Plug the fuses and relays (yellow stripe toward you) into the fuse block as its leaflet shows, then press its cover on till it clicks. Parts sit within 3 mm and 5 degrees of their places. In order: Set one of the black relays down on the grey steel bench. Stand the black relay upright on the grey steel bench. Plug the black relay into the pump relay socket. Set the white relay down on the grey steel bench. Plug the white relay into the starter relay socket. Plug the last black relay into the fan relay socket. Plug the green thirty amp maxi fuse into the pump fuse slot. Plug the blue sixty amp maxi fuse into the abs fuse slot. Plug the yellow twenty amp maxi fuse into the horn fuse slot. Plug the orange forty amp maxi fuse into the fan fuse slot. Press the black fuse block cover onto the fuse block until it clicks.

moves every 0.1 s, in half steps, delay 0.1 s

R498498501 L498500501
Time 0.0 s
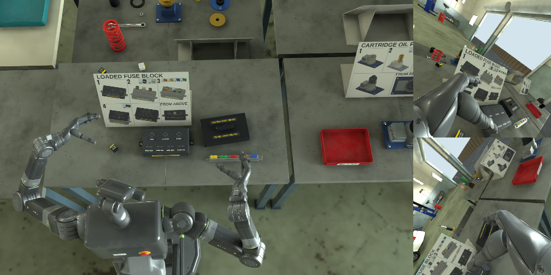C571 R522871351443524578581530550096t515488623i521606624m504606625r487607622l472604602e546922267 L379891392596527496495504400096t515512623i521394624m504394625r487393622l472396602e297934323

Lm500502500
Li498500500m500519499r500511501l500502501
Li496500500m500544485r500542494l502524507
Li495500500m502555462r502563467l506554496
Lm502541456r503551448l507561468
Li498500500m502517469r502523457l505538455
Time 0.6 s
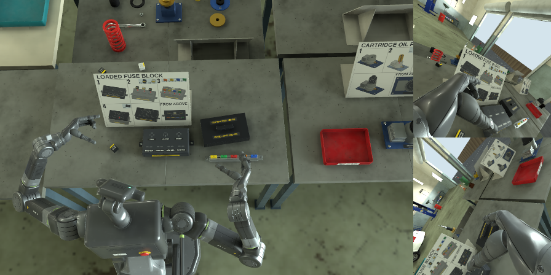C571 R522871351443524578581530550096t515488623i521606624m504606625r487607622l472604602e546922267 L379891392596527496495504400076t515512623i517395624m505448599r488450602l476438605e297934323

Ll501511465
Lm500501494l500500486
Li500501500m500500496r500499495l500499494
L491502505499496503500t500494501i500506501
L476506511498492505500t500489501i500511501
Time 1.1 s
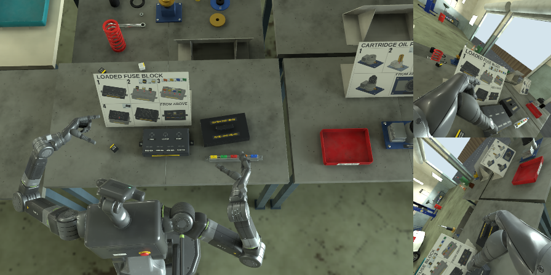C571 R522871351443524578581530550096t515488623i521606624m504606625r487607622l472604602e546922267 L379891392596527496495504400071t515512623i516396624m506456575r490460568l478461561e297934323

L459510517497486511500t500488501i500514501
L444514523494480515500t500487500i500514500
L436516525493474517500t500487500i500513500
L432520530494472519500t500487500i500513500
L429522532494472522500t500487500i500506500
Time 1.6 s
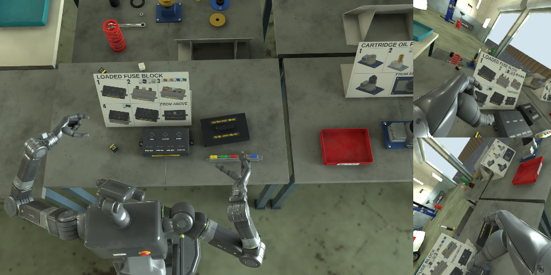C571 R522871351443524578581530550096t515488623i521606624m504606625r487607622l472604602e546922267 L366895398591539512513500401041t515492624i516417625m506456575r490460566l478461560e292928318

L429522532493472520500t500496500i500505500
L430520531493472520500t500498500
L430520531494472522500t500498500
L437520530494474519500t500499500
L445516525495478516500t501489498i501512498m500500498r500500498l501500498
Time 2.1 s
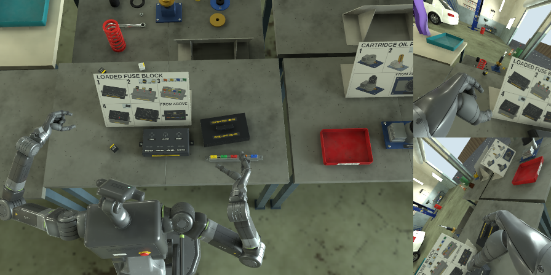C571 R522871351443524578581530550096t515488623i521606624m504606625r487607622l472604602e546922267 L346902407576557531538499408029t515484624i516424625m506456575r490460566l478461560e288921313

L459512520495482512500t500498500i499501500m500500499r500501500l501500500
L474508514498488508500t500491499i500508499m500500499r500500499l500500499
L486506508498494505500t499504501i499494501m500500501r500500501l500500501
hold
hold
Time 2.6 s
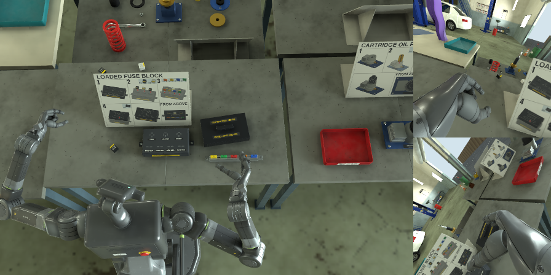C571 R522871351443524578581530550096t515488623i521606624m504606625r487607622l472604602e546922267 L337905411567564537549500413021t515478624i515428625m506456574r490460566l479461559e287919313

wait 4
L499500503
hold
hold
hold
L501498502e494486494
Le487464484
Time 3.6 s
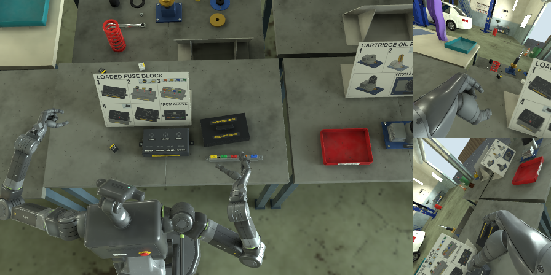C571 R522871351443524578581530550096t515488623i521606624m504606625r487607622l472604602e546922267 L337905411567564537549500413026t515482624i515424625m506456574r490460566l479461560e287919313

Le483452477
L498500501e486452478
Le490458481
Le492464486
Le494468485
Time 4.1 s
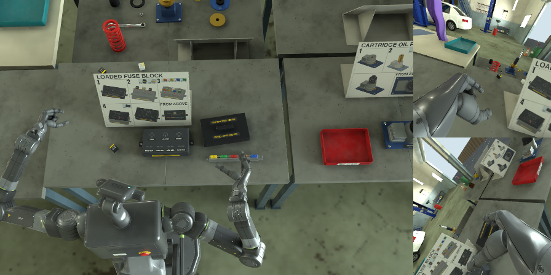C571 R522871351443524578581530550096t515488623i521606624m504606625r487607622l472604602e546922267 L337905411567564537549500413026t515482624i515424625m506456574r490460566l479461560e284908308

Le496472488
Le496474488
Le497478495
Le498478492
hold
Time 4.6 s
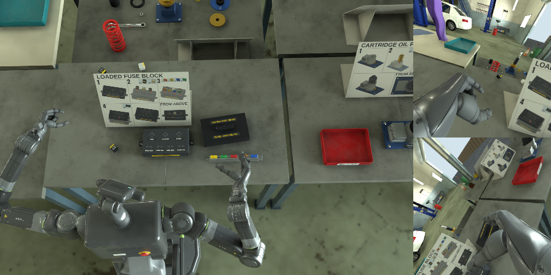C571 R522872351443524578581530550096t515488623i521606624m504606625r487607622l472604602e546922267 L337905411567564537549500413026t515482624i515424625m506456574r490460566l479461560e283900305

Le498480496
hold
Le497480495
hold
Le498482496
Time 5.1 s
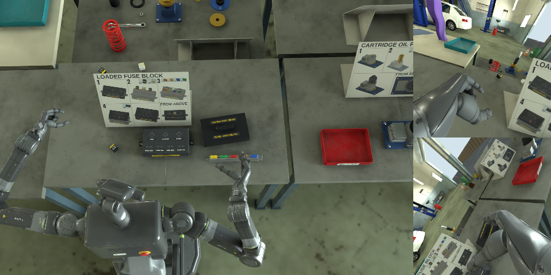C571 R522871351443524578581530550096t515488623i521606624m504606625r487607622l472604602e546922268 L337905411567564537549500413026t515482624i515424625m506456574r490460566l479461560e282895304

hold
Re499498498 Le500486496
hold
hold
hold
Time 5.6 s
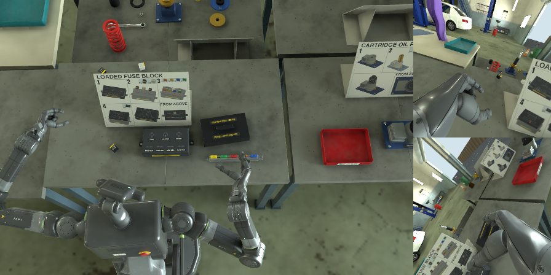C571 R522871351443524578581530550096t515488623i521606624m504606625r487607622l472604602e546922267 L337905411567564538549500413026t515482624i515424625m506456574r490460566l479461560e282892303

hold
B502501499
B510505494
B523512485
B536518477
B544522472
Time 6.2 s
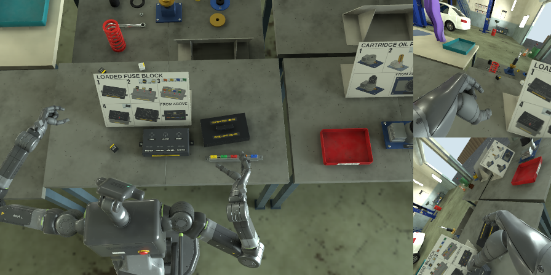C571 R522871352444523580582530549096t515488623i521606624m504606625r487607622l472604602e543922269 L338904416567564537547501412026t515482624i515424625m506456574r490460566l479461560e280892310

B547523471
B544522473
B536517478
B523511485
B509504494
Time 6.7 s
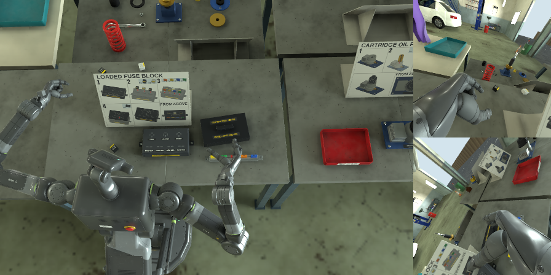C571 R514871367453525585587530540096t515488623i521606624m504606625r487607622l472604602e528922279 L338905449571564529538500407026t515482624i515424625m506456574r490460566l479461560e271892347

hold
hold
hold
hold
R498500508
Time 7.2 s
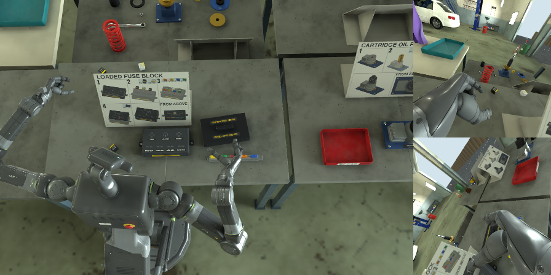C571 R515871366453524585587530539096t515488623i521606624m504606625r487607622l472604602e527922280 L340904450571564528537500407026t515482624i515424625m506456574r490460566l479461560e271892350

hold
hold
R504500498 L502500504
R518510495500504500500 L508510514500496500500
R537520489500508500500 L516520530498490501500
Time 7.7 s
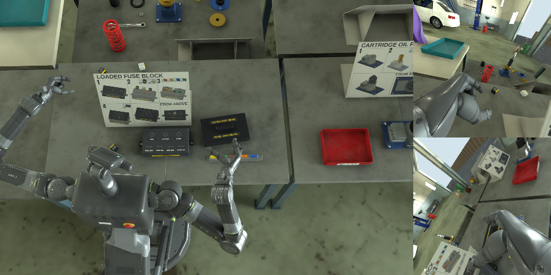C571 R515871367453524585587530539096t515488623i521606624m504606625r487607622l472604602e527922280 L339905451571564528537500407026t515482624i515424625m506456574r490460566l479461560e271892351

R559532479500510500500 L525530546498484501500
R573542472500514500500e458546477 L531540558499480503500
R583548469500516500500e457548480 L538546566499478503500
R588548466500518500500e458542482 L541550571498476501500
R590550465498518501500e463536486 L539552572500474500500
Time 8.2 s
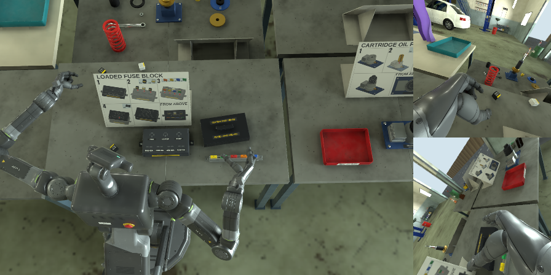C571 R532881361463524590591529530096t515488623i521606624m504606625r487607622l472604602e518932274 L346914464565566538550500413026t515482624i515424625m506456574r490460566l479461560e276890364

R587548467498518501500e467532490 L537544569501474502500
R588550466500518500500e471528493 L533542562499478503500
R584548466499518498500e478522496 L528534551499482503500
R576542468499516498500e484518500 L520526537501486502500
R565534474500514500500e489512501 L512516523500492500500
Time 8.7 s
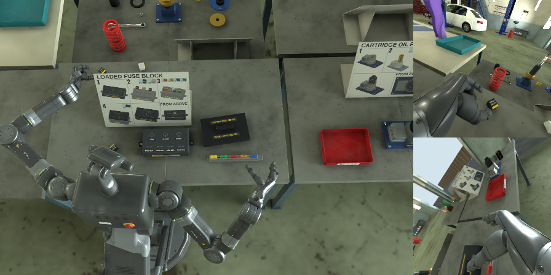C571 R557895351478524594594530515096t515488623i521606624m504606625r487607622l472604602e509941272 L356926482555567550567500426026t515482624i515424625m506456574r490460566l479461560e289893384

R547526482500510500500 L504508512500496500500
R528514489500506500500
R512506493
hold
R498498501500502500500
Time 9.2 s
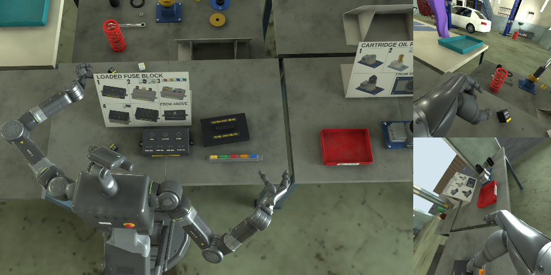C571 R569902346485524596595530508096t515488623i521606624m504606625r487607622l472604602e507943272 L358928485553567552570500428026t515482624i515424625m506456574r490460566l479461560e293893387

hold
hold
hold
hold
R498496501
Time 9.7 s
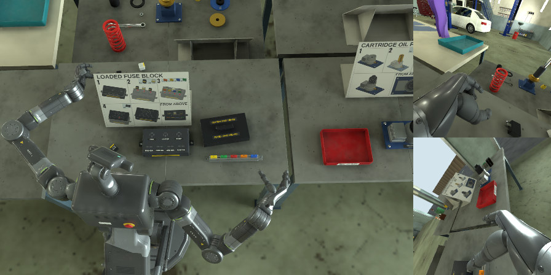C571 R569902346485524596595530507096t515488623i521606624m504606625r487607622l472604602e507943272 L358928485553567552570500428026t515482624i515424625m506456574r490460566l479461560e293893387

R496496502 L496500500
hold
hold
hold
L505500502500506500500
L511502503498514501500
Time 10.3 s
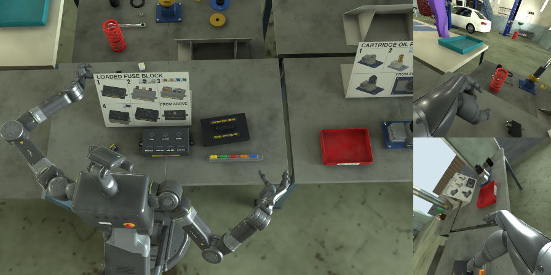C571 R569901346485524596595530507096t515488623i521606624m504606625r487607622l472604602e507943272 L357928485553567552570500428026t515482624i515424625m506456574r490460566l479461560e292893387

L518504504497522504500
L523506506497528504500
L529508507497532504500e508490507
L531508506497534504500
L531506506498534505500
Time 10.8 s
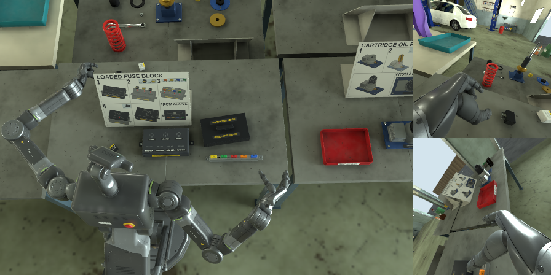C571 R569901346485524596595530507096t515488623i521606624m504606625r487607622l472604602e507943272 L363930485561570538553500415026t515482624i515424625m506456574r490460566l479461560e293893388

L529510507498534505500
L532508508497536504500
L529508507497534504500
L526504506499530503500
L522504504499524503500
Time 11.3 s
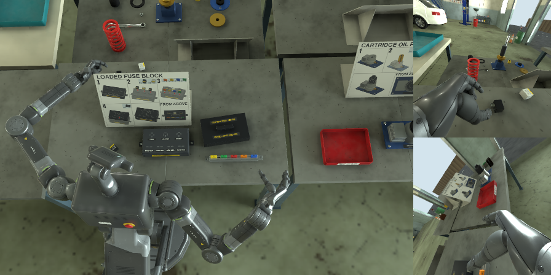C571 R569901346485524596595530507096t515488623i521606624m504606625r487607622l472604602e507943272 L372933486567573516523500403026t515482624i515424625m506456574r490460566l479461560e298891392

L517504502499518503500e516504512
L508502502501512502500
L503500501
hold
hold
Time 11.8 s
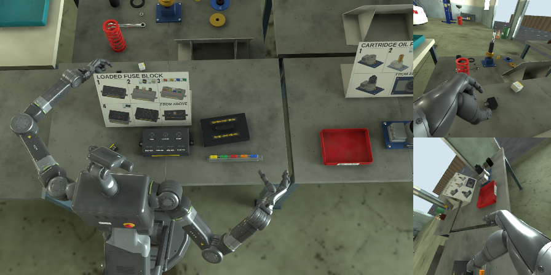C571 R569901346485524596595530507096t515488623i521606624m504606625r487607622l472604602e507943272 L377934486567574506508500400026t515482624i515424625m506456574r490460566l479461560e301893395

L498498501
L501500502
L513510502498502501500
L525522505
L528530505
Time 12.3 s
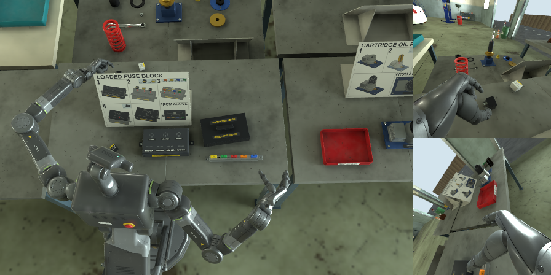C571 R569901346485524596595530507096t515488623i521606624m504606625r487607622l472604602e507943272 L379935487567574505507500400026t515482624i515424625m506456574r490460566l479461560e302893395

L524532503
L516526500
L509520500
L503512501
hold
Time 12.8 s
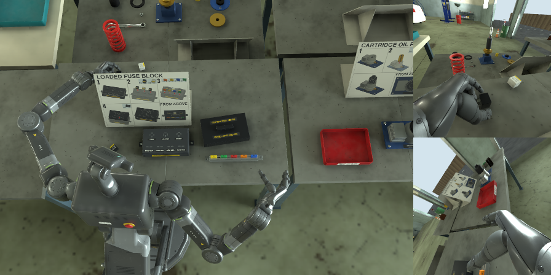C571 R569901346485524596595530507096t515488623i521606624m504606625r487607622l472604602e507943272 L384943487566575504507500400026t515482624i515424625m506456574r490460566l479461560e306896398

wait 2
Lt500493500i500505500
hold
Li500505500
Lt500495500i500505500
Lt500496500i500505500
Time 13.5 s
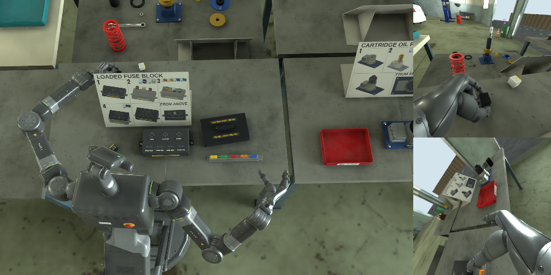C571 R569901346485524596595530507096t515488623i521606624m504606625r487607622l472604602e507943272 L384943487567575505507500400018t515475625i515429625m506456574r490460566l479461560e306896398

Lt500496500i500505500
Lt500500499i500503500
Lt501491498i501509498m500500499r500500499l500500499
Lt502481494i503518494m500500497r500500497l501500497
Lt503474491i504524491
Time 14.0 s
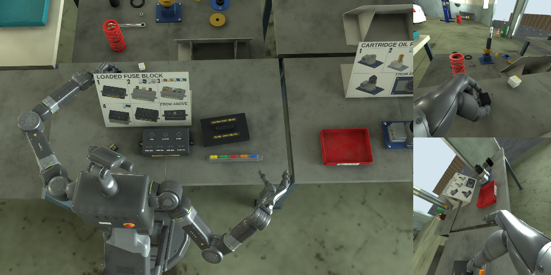C571 R569901346485524596595530507096t515488623i521606624m504606625r487607622l472604602e507943272 L384943487567575505507500400013t515473624i515433626m506456574r490460566l479461560e306896398

Lm500500497r500500497l501499497
Li502524491m500500497r500500497l501500497
Lm500500497
Lm500500497r500500497l500500498
hold
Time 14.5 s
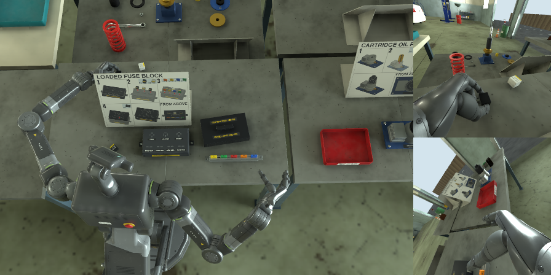C571 R569901346485524596595530507096t515488623i521606624m504606625r487607622l472604602e507943272 L384943487567575505507500400011t515471624i515434625m506456569r490460561l479461555e306896398

L495490498500502500500t503475491m500500497r500499497l500500498
L487474498
L469468489500508500500m500500497r500499498l500499498
L447472478500520500500
R497496499 L432478466499530498500
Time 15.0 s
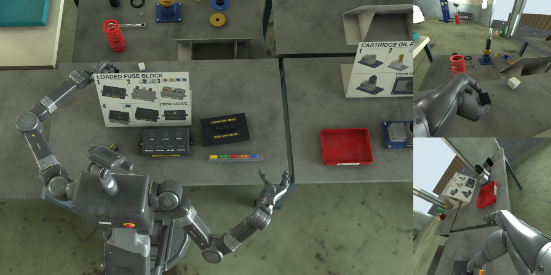C571 R569902346485524596595530507096t515488623i521606624m504606625r487607622l472604602e507943272 L381939486566575503504500400011t515471624i515434625m506456565r490459558l479460552e304896397

L422478460499534498500m500499498r500499499l500499499
L423480458502536499500e462516468
L426484451502536499500
L434490445500536500500r499499499
L437496438498536501500
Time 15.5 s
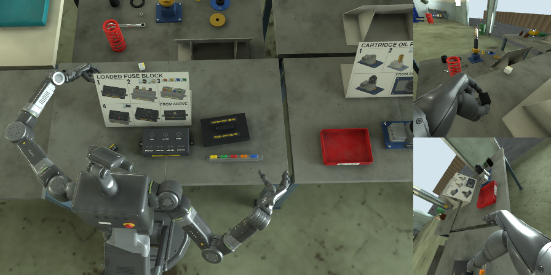C571 R569901346485524596595530507096t515488623i521606624m504606625r487607622l472604602e507943272 L362933475565574483474501403011t515471624i515434625m506455562r490458557l478459551e293901388

L444504435497536499500
L450508429497536499500
L454510427500536500500
L456512426498534501500e478500471
L464516438498528501500
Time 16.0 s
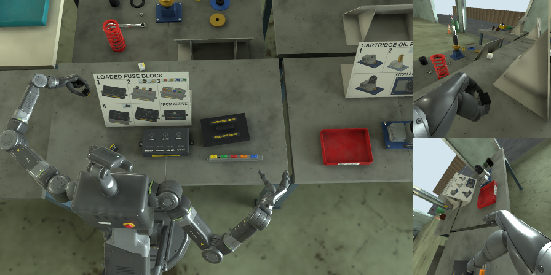C571 R569901346485524596595530507096t515488623i521606624m504606625r487607622l472604602e507943272 L346934455555575463444501417011t515471624i515434625m506455562r490458556l478459551e286904379

L474524455498522501500
L484530475498514501500
L493526492
L499522498
L501516502
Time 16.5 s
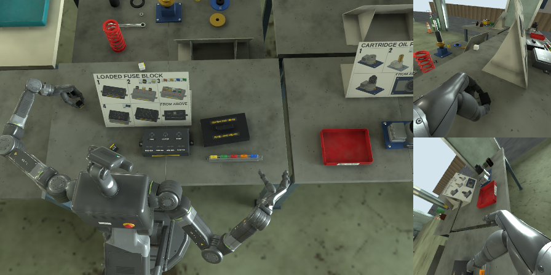C571 R569901346485524596595530507096t515488623i521606624m504606625r487607622l472604602e507943272 L340940445548575454431500427011t515471624i515434625m506455562r490458556l478459551e283906375

L501510502
hold
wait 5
L501500502t502475491r500499500
hold
L500500500
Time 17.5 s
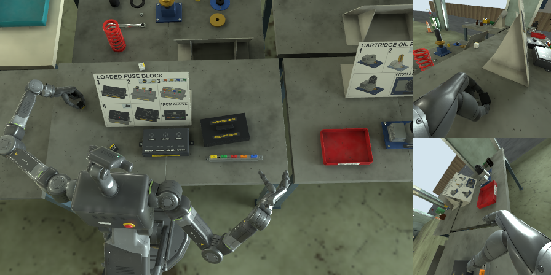C571 R569901346485524596595530507096t515488623i521606624m504606625r487607622l472604602e507943272 L340943445548575454431500428011t515471624i515434625m506455562r490457556l478459551e283907376

hold
Lt501481494i503519494
Lt500494499i501506499
Lt500501500i500499500
Lt500501500i500499500
Lt500502500i500499500
Lt500502500i500498500
Lt500506500i500495500m500501502r500501501l500501501
Lt500508500i500492500m500501506r500500503l501502503
